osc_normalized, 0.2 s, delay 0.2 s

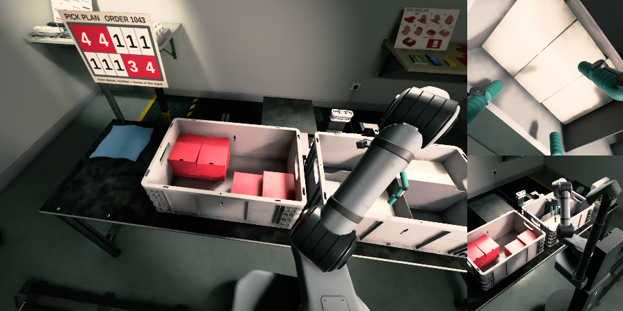R 488 -215 224, -19 0 -98, 98 1 -19, 120. Base. Head 10 49. Camera 17 182 870, 65 12 -75, 17 -98 0

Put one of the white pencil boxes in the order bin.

[-0.003, 0.007, -0.110, -0.005, 0.062, -0.003, -0.87, 0.000, 0.000, 0.000, 0.000, 0.000]
